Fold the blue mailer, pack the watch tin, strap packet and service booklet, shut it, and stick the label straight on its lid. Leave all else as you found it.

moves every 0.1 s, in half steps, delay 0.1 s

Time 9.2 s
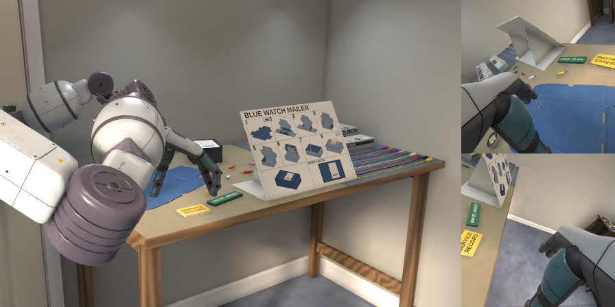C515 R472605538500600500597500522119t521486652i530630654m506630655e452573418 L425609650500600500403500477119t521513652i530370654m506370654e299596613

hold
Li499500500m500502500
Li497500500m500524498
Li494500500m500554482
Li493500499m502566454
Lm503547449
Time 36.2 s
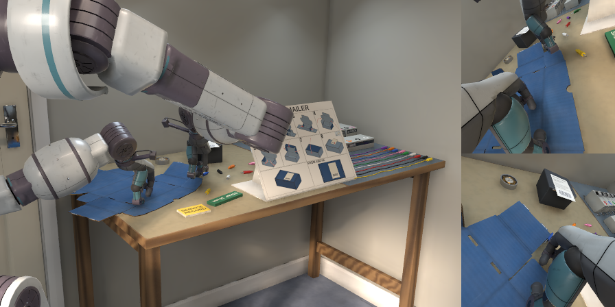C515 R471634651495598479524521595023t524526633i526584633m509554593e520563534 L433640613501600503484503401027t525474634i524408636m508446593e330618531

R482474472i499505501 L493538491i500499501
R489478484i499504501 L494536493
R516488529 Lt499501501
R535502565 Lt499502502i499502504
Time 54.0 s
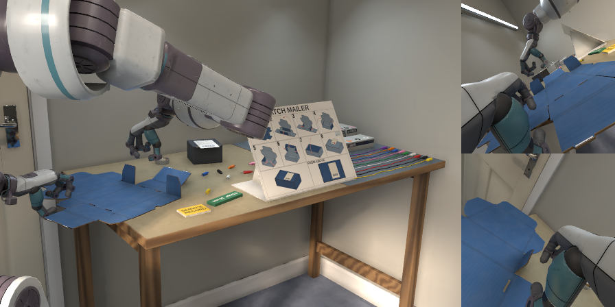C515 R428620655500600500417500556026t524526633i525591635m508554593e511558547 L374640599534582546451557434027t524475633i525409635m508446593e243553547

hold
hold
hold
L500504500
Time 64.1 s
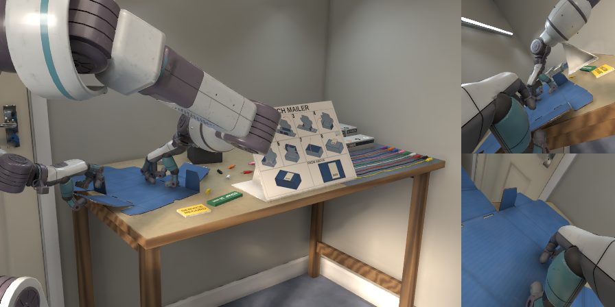C515 R442641648499600501412498547024t524527633i525589635m508554593e514566540 L399627595535582545450557435027t524475634i525409635m508446593e263551569

Ri497514505 L525470539497500503500t500499499e518474526
Rt500495502 L512480520487500512500e514458529
L501484502476500519500e513442532
Ri497515506 L496486495471500523500e516432535
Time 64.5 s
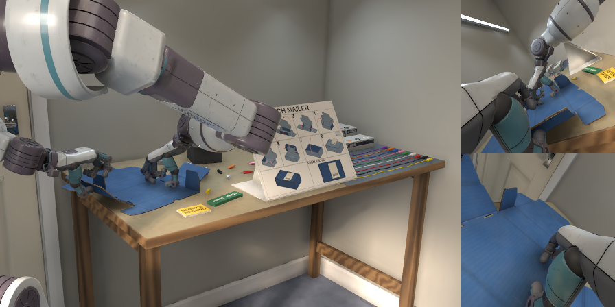C515 R442641648499600501411498546025t524527633i525589634m508554593e514565540 L402621599529588538446547430027t524475633i525409635m508446593e266542575

R501528496497502497500 L498492492469500523500t500499500e523434537
R509500493497504497500t501494502 L507492494470496521500e536442540
R522476488499508496500i497515505 L523492492476490517500e555462543
R543476482499518498500t500500499i498510503 L548492487486478510500e583500545
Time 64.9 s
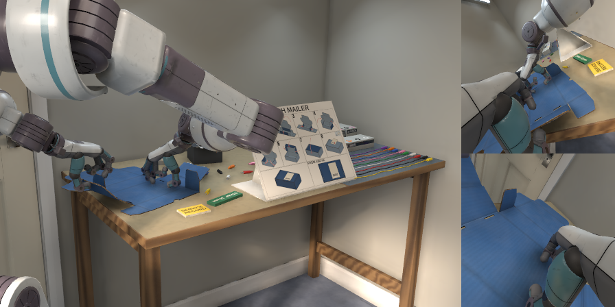C515 R445637647500600501414499551037t525521635i522604640m508554593e517564537 L404620596514597519445523420026t524474633i525409635m508446593e273532583

R558492476499524498500t500504499i500501500 L569496479497468505500e610538544
R547524475499520498500t499504498i501494498 L580506476501464502500e627560538
R527542484500512500500i502488496 L581516478501466502500e628566527
R511546495t500501499i502489496 L566542484501474502500e607568512
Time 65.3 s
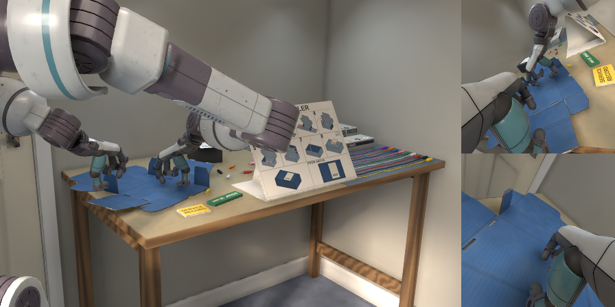C515 R453640643500600501421499561031t524525633i523599638m508554593e524563530 L418620591509598520463522410026t524474633i525409635m508446593e298541591

R506544498t501500500i501491497 L547570489500484500500e579568499
R503540495i501494499 L525590493e545564490
Ri500494501 L512592497e523556485
L505568503502500499500e511538487
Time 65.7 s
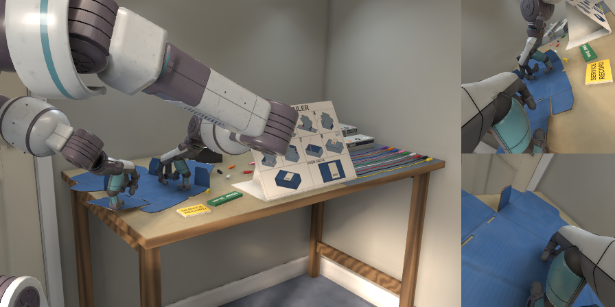C515 R453641643499600502421498562027t524526632i525593633m508554593e523564530 L425636589507598520470522407026t524474633i525409635m508446593e309554590

Rt500499502i500495502 L504540507e506522492
Ri500495503 L508518512t500501501e506508498
L512516522t501502502e509506502
Rt501499503 L516516527e511504501
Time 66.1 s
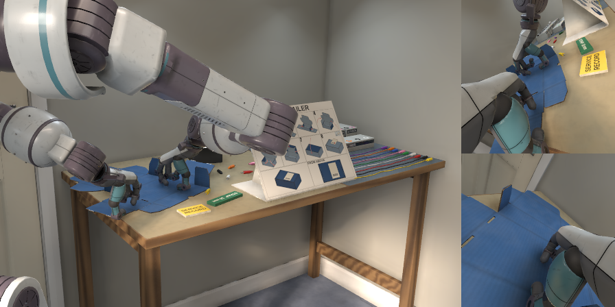C515 R453641643499600502421498562025t524526632i525590633m508554593e523564530 L426639590507598520470522407025t523473631i525409635m508446593e311555589

Ri500497504 L513516523t502503503
Rt501499503i500498504
Lt503503504
Ri500499503 L501516512
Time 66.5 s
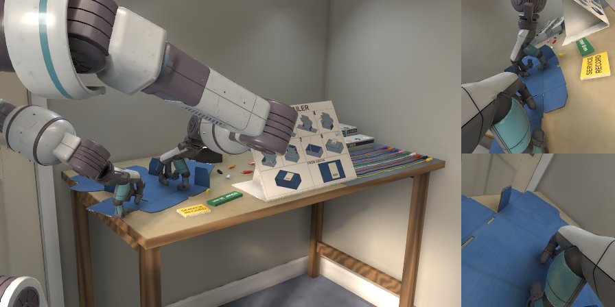C515 R453641643499600502421498562025t524526633i525589634m508554593e523563530 L427639592507598520469521407026t523473632i525409635m508446593e312555590

Rt501498502 Lt503503504
Ri499500503 Lt504503504
hold
R504506505500500500500 L504504505500500500500
Ri500501503
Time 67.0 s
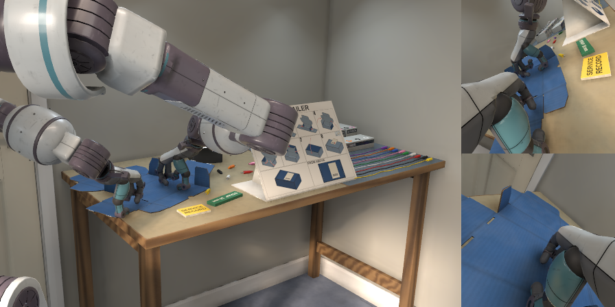C515 R453640643499600501422498562025t524526634i525588635m508554593e523564530 L427639592506598519469520407026t524474634i525409635m508446593e311555590

L504506505t504503503
Ri499503502 Lt504502502
Ri499504501
Rt500499500 Lt503501500
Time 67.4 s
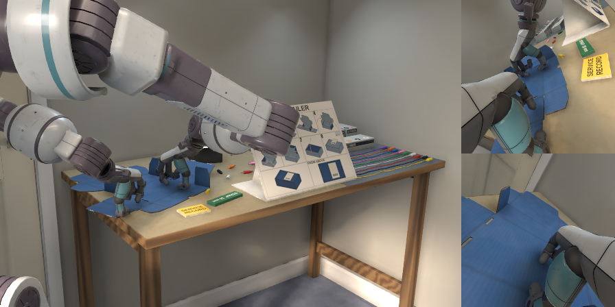C515 R453640644499600502422498562026t525525635i525588636m508554593e523563530 L428638593507598519469520407028t524476635i525409635m508446593e311554590

R501512502i499504501
R503526495496498499500i499504501 L500520500502498499500t503500500
R503540487495498497500t500500499i499504501 L498528499506498498500t502500500
R503544487495498497500i499504501 L496530499
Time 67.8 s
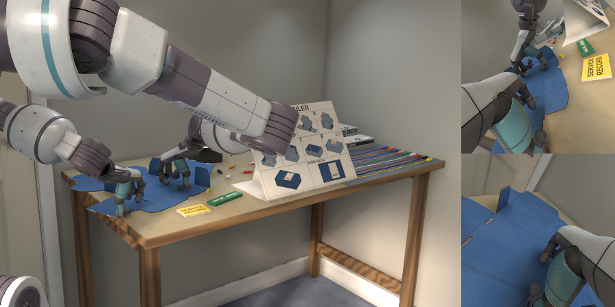C515 R454641644499600502421498562026t525526633i525591635m508554593e523564530 L428639592507598521470522407026t525474633i525409635m508446593e311555589

L499528502
L500524506502498499500
Rt500498502
Ri499501504 L500520508t502505504
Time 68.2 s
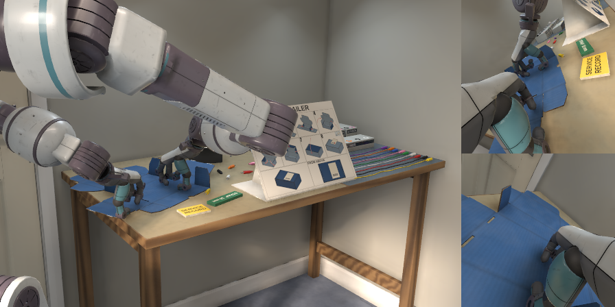C515 R454641643498600501422498562026t524527632i525592633m508554593e523564530 L428640592507598520470521407024t524472631i525409635m508446593e311556589

L502494508t502506505e505494505
R500536492i499500505 L508462506e509480510
R501512496496494495500t501497503 L522440504504494499500t501506504e520478513
R501484502496490495500 L532438504502490499500t499499499e536484511
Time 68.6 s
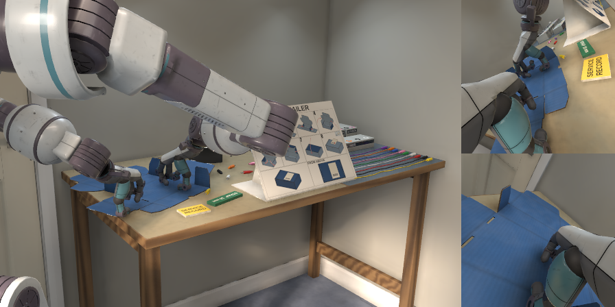C515 R454641643498600500421498562026t524526632i525592634m508554593e523564530 L429634592507597521471522407029t526477635i525409635m508446593e313553591

R499478511497482497500t500499501i499500504 L546454508502482501500t498497498e560500506
R497482519499472498500t500501499 L553472510502476501500e575512500
R498494521500466500500i501498498 L533510507500484500500e552520494
R496502522500466500500t500501499i501499497 L506544507500494500500e514524490
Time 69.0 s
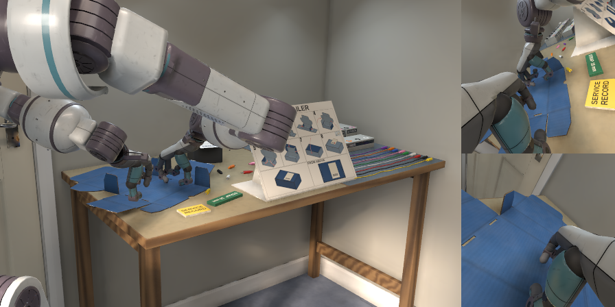C515 R454637646500600500411500546027t524525634i524591638m508554593e519562536 L438627594504597523484523404027t524475634i525409635m508446593e325555592

R494504522499468498500 L491562505t500500499e498528486
R493506521499468498500 L492562502e500528485
R496524516498476501500i500500499 L498548499e501522489
R499544513498486501500 L501534496e502516493
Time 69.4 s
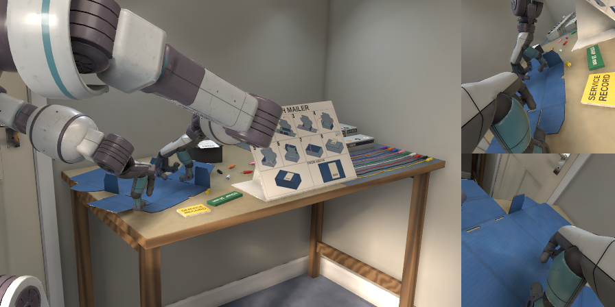C515 R452638651500600500403500525027t524525633i525591635m508554593e511563544 L437638595504597523485523404027t524474633i525409635m508446593e325560589

R502546508 L501524498
R501538502 L500520500
R501540498i499501502 L502520508
L509518518t501501501
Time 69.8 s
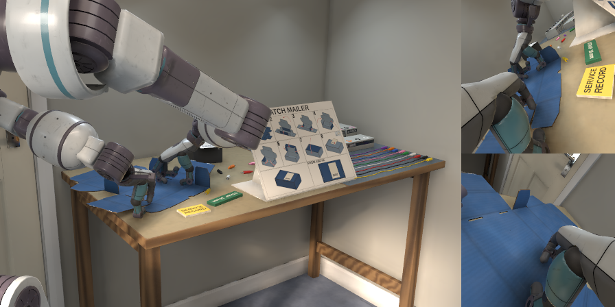C515 R452641652500600501403500523026t524526632i525590633m508554593e507564546 L437640595504597522484523404026t523474632i525409635m508446593e325560588

Ri499501503 L513518523t501501502
Ri499501504 L511518526t502501502
Rt500500502i499502504 L506516521
Ri499502505 Lt504501502
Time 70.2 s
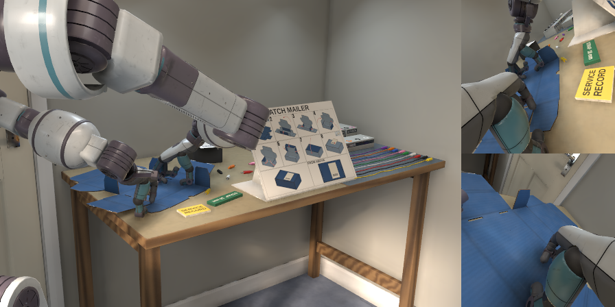C515 R452641652500600500403500523026t524526632i525589633m508554593e507564546 L439640596504598521484521404027t521475632i525409635m508446593e326561589

Lt505500502
Rt500500502i499503505
Ri499504505 Lt506500502
R504544499 L500514515t506499502
R504548499t500500502i499505505 L499510511t506499502
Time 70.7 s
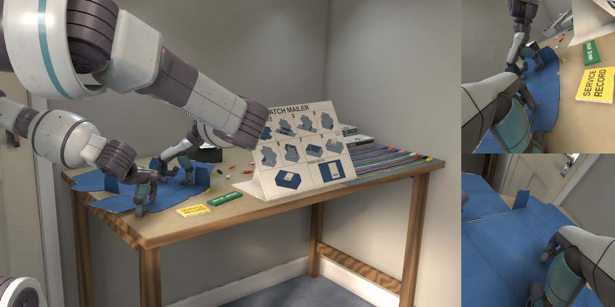C515 R452641652499600500403499523025t524526633i525589634m508554593e507564546 L439639596504598521484521404027t523475633i525409635m508446593e326560589

L501506510t506499502e507498502
Ri498506506 L503502510
Rt499499503 L506494513
L506486515
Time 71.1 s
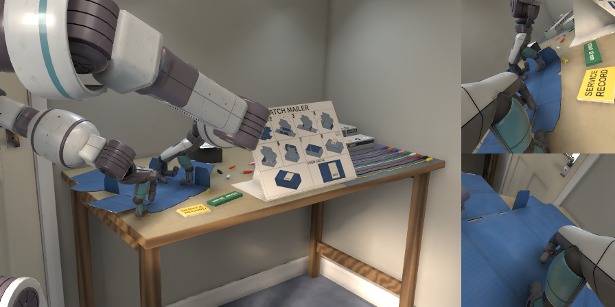C515 R452641652499600500403499523025t524526633i525589634m508554593e508564546 L439638596504597522484522404029t526477636i525409635m508446593e326560589

Ri498507507 L510474520t502497499
L513466525t502495498e507476510
Ri498508506 L518464534t501494498
Ri498509506 L519470538t501493497
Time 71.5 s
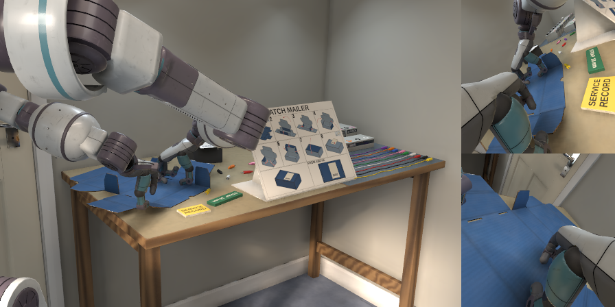C515 R452641653499600501403499523025t524526634i525588635m508554593e507564546 L440631598504597523484523404030t527478635i525409635m508446593e327556591

L499484511t500493497
Ri498510506 L477504475t500493498e487506497
Rt500498502 L473534464t498499500e489520491
Ri497511506 L483558478t498502501e498530486
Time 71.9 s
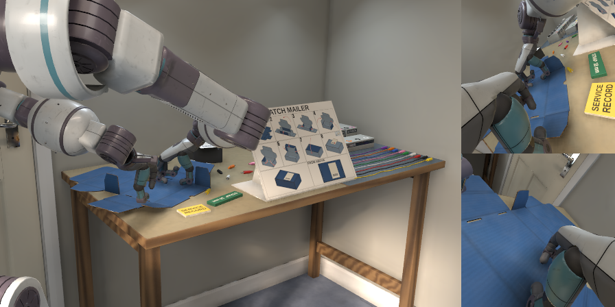C515 R452641653499600501403499523025t524526633i525589634m508554593e507564546 L437631595504597523484523404024t526471633i525409635m508446593e325556591

L498556501
L509534518t499502500
Ri497512506 L523514539
L532504555e521490507
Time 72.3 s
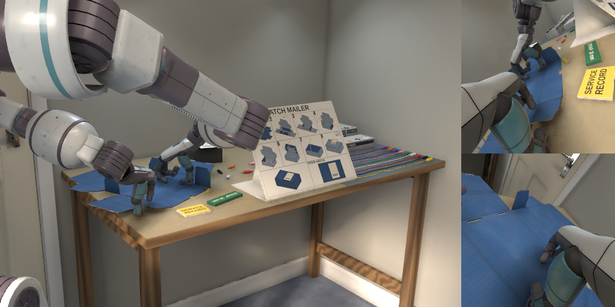C515 R452641653499600501403499523025t524526633i525589634m508554593e507564546 L439639597504597523485523404026t524474633i525409635m508446593e326560589

Rt501497502i497513506 L532486555e520478511
L528468550e516472512
Ri497514506 L531468554e518474512
L536480563e524480510
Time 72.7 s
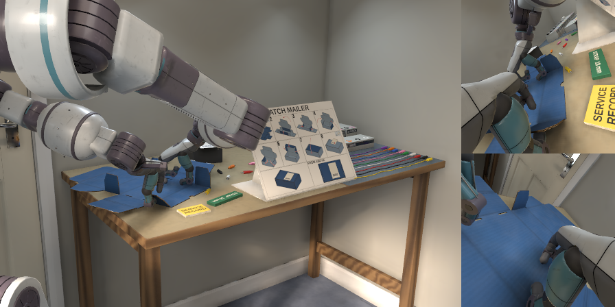C515 R452641653499600501403498523025t524526633i525589634m508554593e507564546 L445633607504597523485524404027t524474633i525409635m508446593e330555591

L536504563e526492505
Ri497515506 L536522561e529502498
L530540554e528514494
Ri497516506 L520542536e521518492
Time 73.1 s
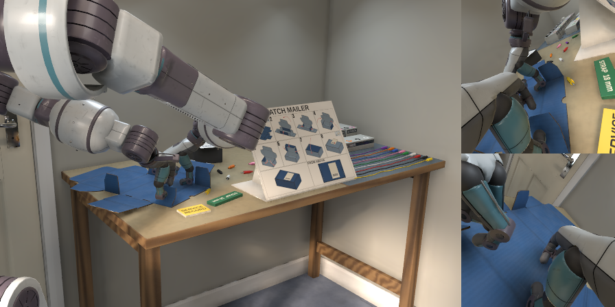C515 R452641653498600501403498523025t524526633i525589634m508554593e507564546 L452635618503597522484523404027t524475633i525409635m508445593e336554592

L509528518t501499500
Rt501496503 L503508510
Ri497516507 L499480504
Rt502495503 L499446502e489470513
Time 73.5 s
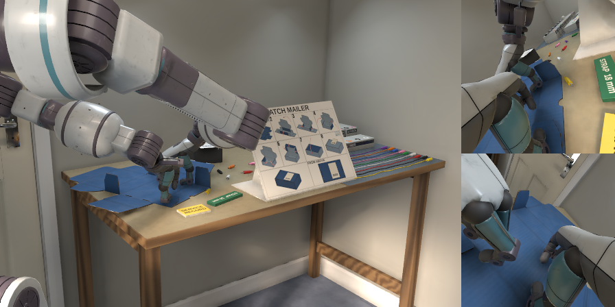C515 R453641653498600500403498522025t524527633i525590634m508554593e507565546 L453636620504597523484523404026t524474633i525409635m508446593e337555591

L496422501t501500500e488456518
R499546496 L492422502e482456517
R489516497498498494500t501494503 L458454514490510494500t500501500e428464512
R474484497497494497500 L418488527482520488500e366470502
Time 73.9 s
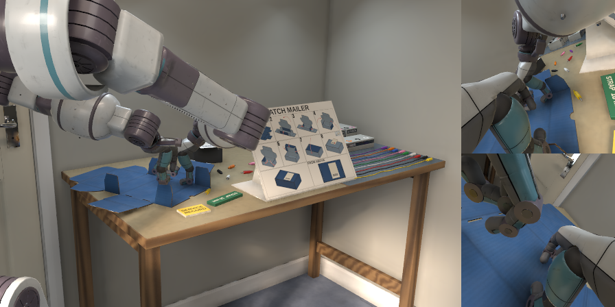C515 R452640652499600500402499521028t525524635i524591636m508554593e508564546 L450621619506598521482522404026t525474633i525409635m508446593e329546595

R461498501499494496500t501497501i497515505 L392502536479526483500e335472490
R460526505501494496500t499503498i499504500 L387500534478526479500t499500500e334468478
R475548499499496498500i501492497 L389502527478526479500e343466467
R492560494t499503498i501493498 L393506526478528481500e358462460
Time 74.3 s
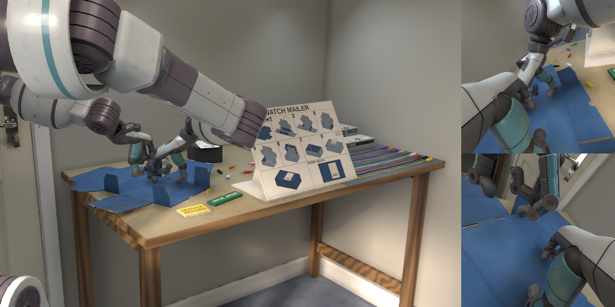C515 R445640654499600501402499517031t524524634i524597636m508554593e504564549 L427620626521598504466511407027t524474633i525409635m508446593e296539591

R501558489i500495499 L394512529476528482500e375454460
Rt501501500i500496501 L395514531476528482500e397444466
Rt502500501i500495502 L405526531479524483500e427444477
Ri500494503 L423536528483518484500e462446490
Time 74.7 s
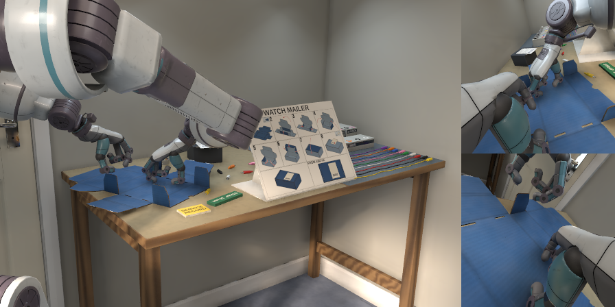C515 R445641654499600501402498518028t524526632i524595633m508554593e503565549 L406621630531594485449504414027t524474633i525409635m508446593e275528584

Rt501500502i500493504 L454530521489510491500e485462500
L483512513495504497500e497480503
Ri500494504 Le501494502
R509550489i500494504
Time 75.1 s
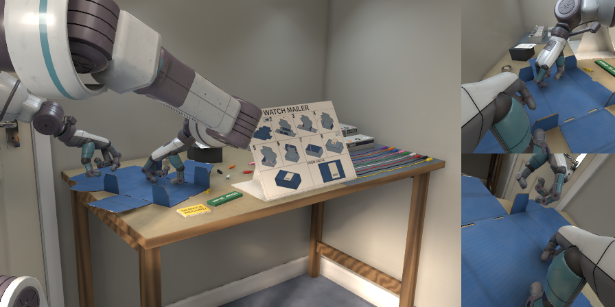C515 R444641654498600500402498518027t524525632i525592633m508554593e503565550 L400625632535591479445502416027t524474633i525409635m508446593e273524584

Rt500501502 L502504508t500499500i500501500
Ri500494504 L504524505t500495500i500505500
Rt500501502 L506546507
Ri500494504 L506558507498498501500t500496500i501505500
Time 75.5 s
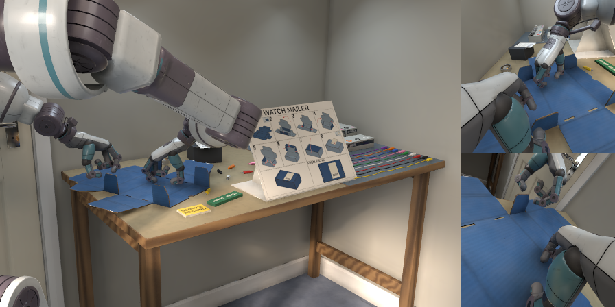C515 R444641654498600500402498518027t524525633i525591634m508554593e503565550 L400629632535592479445502417021t524471633i525413635m508446593e274527584

Rt501501503 L506556507t500498500i501505500
Ri500494505 L505538505t500498500i501505500
L504516505t500498500i500505500
Ri500495504 Lt500497500i500505500
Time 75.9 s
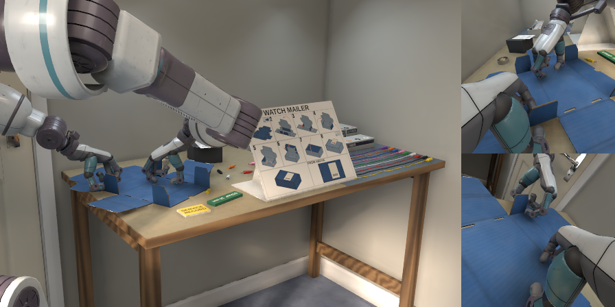C515 R444641654498600500402498518027t524525634i525590635m508554593e503565550 L401636632535591479446501416015t524467633i526420635m508446593e276532584

Ri500496504 Lt500497500i500505500
Lt500497500i501505500
Rt501502501 Lt500496500i501505500
Ri500497503 Li501505500
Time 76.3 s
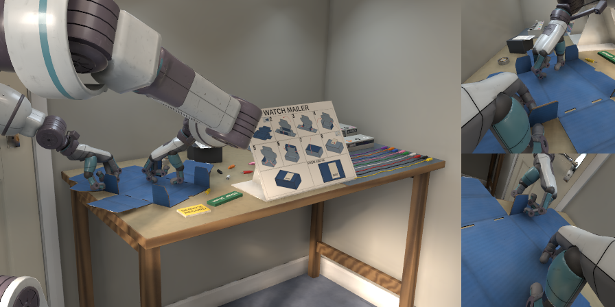C515 R444641654498600501402498518027t524525634i525590635m508554593e503565550 L401636632535591479446501416008t524464633i527425635m508446593e276533584

Rt501503501 Lt500496500i500505500
Lt500497500i500505500
Lt500496500i500505500
Lt500495500i501505500
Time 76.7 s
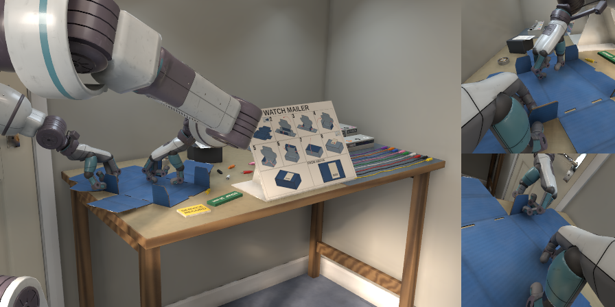C515 R444641654498600501402498518026t524525633i525591635m508554593e503565550 L401636632535591479446502416000t524459634i527432636m508446593e276533584

L504504505501500502500t500495500
Ri500497503 L511496501509500518500t500495500
L518486497521502538500t500495500e525494516
L524480496528500548500t501496497i501505497m500500499e547482528
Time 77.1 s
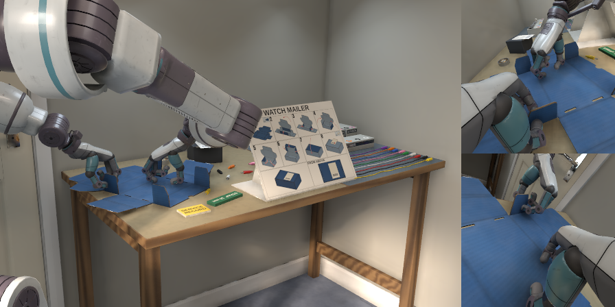C515 R444641654498600500402498518026t524525633i525590635m508554593e503565550 L401635632522596486445501416000t524455634i528434636m508446593e278533585

L528480496531500552500t502491494i502510494m500500496e566476538
L529482494531500552500t503486491i503514491e584476541
L531484491531500552500t502486492m500500496e601474543
Ri500498504 L533484491531500552500t502485492i502514492m500500496e618474542
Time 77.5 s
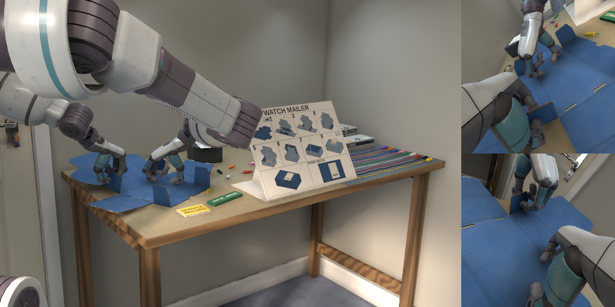C515 R444641654498600500402498517026t524525633i525591635m508554593e503565550 L405631631487599508446500416000t524455633i528436635m508445589e294528593

Rt501503501 L534488488530500554500m500500496e629478539
L536492488530500554500m500500496e640486532
L538496487531502552500m500500496e645492522
L539500489531502552500e639516509
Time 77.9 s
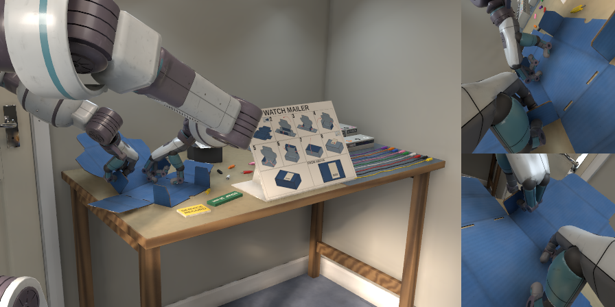C515 R444641654498600500402498517026t524526633i525590634m508554593e503565550 L409628628452583529446499416000t524455634i529437635m508445584e320525599

L537504490528500550500t502484491m500500496e624540497
L529506494518500534500e583534493
Lm500499497
Ri500499505 L507504504
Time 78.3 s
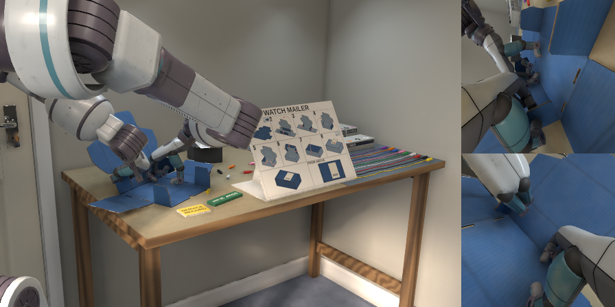C515 R444641654498600500402498517026t524526633i525590635m508554593e503565550 L412628627434565539447498415000t524455634i529437635m508445580e337531598

hold
hold
Lt501490495i501508495
Rt501501502i499500505 Lt500498499i500502499
Lt500501500i501500500
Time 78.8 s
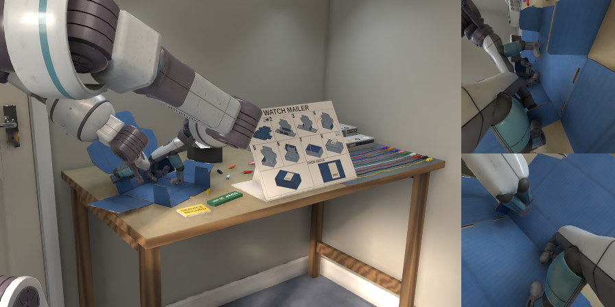C515 R444641654498600500402498517025t524526633i525590635m508554593e503565550 L412628627434564539447498415000t524456634i528437636m508444579e337531599

Li500499500
Lt500501500i500499500
Rt502500502i500501505 Li500499500
Lt501504499i500496500
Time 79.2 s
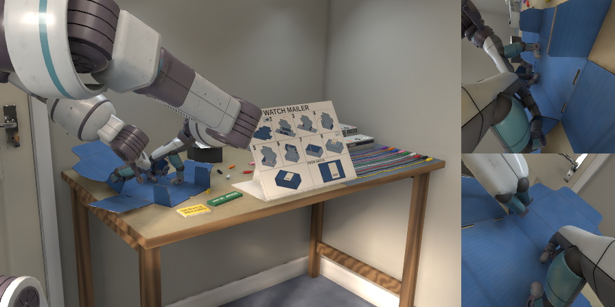C515 R444641654498600500402498517025t524527633i525590635m508554593e503565550 L413627627435565539447498415000t524457634i528435636m508444579e338531599

Lt501508499i499489499m500501506
Ri499501505 Lt500510500i498487499m500500507
Lt500509500i498487500m500500507
Lt500509500i498489500m500500507
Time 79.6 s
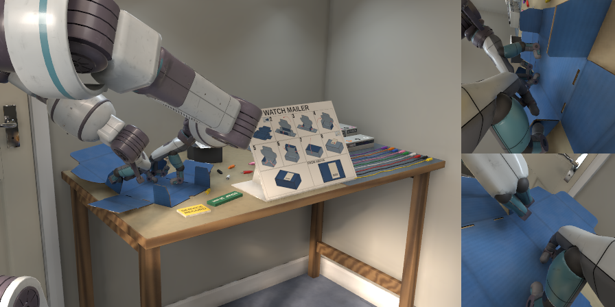C515 R444641654498600500402498517025t524527633i525590635m508554593e503565550 L413627627434565539447497415014t524467634i527422635m508444586e338531599

Rt502499501i499502505 Lt500510501i499490500m500501506
Lt500509503i499491500m500501505
Lt499504501
Rt502499502 Lt500500499
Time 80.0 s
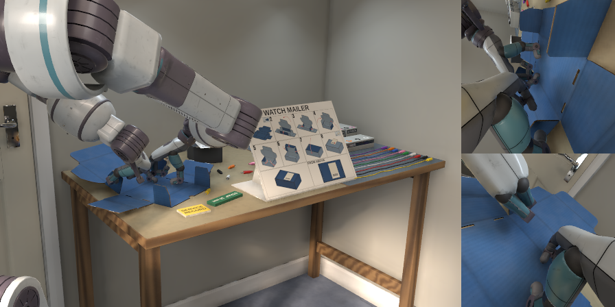C515 R444641654498600500402498517025t524527633i525590635m508554593e503565550 L413627627434565539447497415029t524477636i525410636m508446592e338531599

Lt500498498m500500501
Rt502498502 Lt500498498
Ri499503505
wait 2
L505490505
L513452501
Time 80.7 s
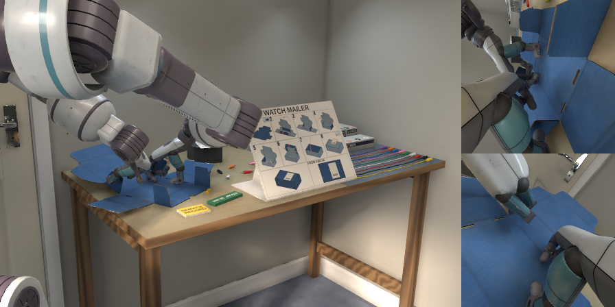C515 R444641654498600500401498517025t524527633i525590635m508554593e503565550 L413625626434564539447497415027t524475633i525409636m508446593e337530599

Rt502497502 L528434490497502497500e502460508
Ri499504506 L556458470492502492500e523480502
L580490453489502489500e545508496
L591502448487502489500e552520494
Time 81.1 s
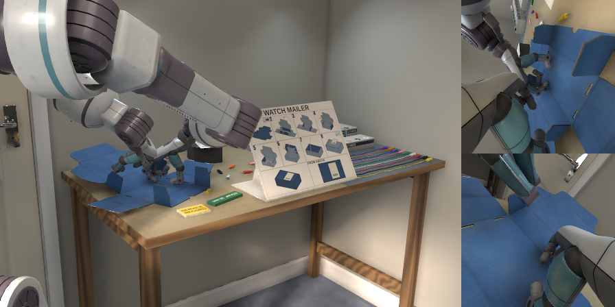C515 R444641654498600500401498517025t524526633i525590635m508554593e503565550 L423617620439570537445497416027t524475633i525409636m508446593e342526599

L591504448487504489500e554522491
L587506449489504489500e551524490
Ri499505506 L582512452489504489500e550526486
Rt502496503 L574530459490504488500e546532485
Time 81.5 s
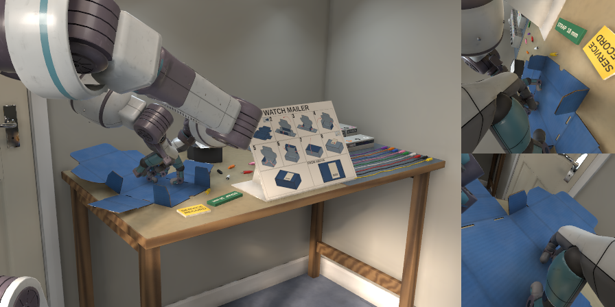C515 R444641654498600500401498517025t524526633i525590635m508554593e503565550 L444618606447578532442494419027t524475633i525409636m508446593e353531597

L557538472493502490500
Rt501496502 L528530488
L507510502498500499500
L502504506
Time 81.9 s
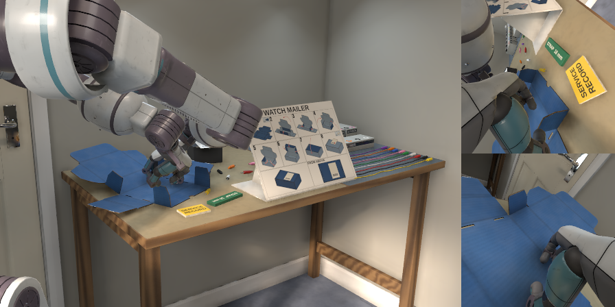C515 R444641654498600500401498517025t524526633i525590635m508554593e503565550 L450622603449581530442494419027t524475633i525409636m508446593e358536595

hold
Ri498506506 L502516506t500497500i500503499
L502540506t500495500i500506499
Rt501496503 L501562504i500505500
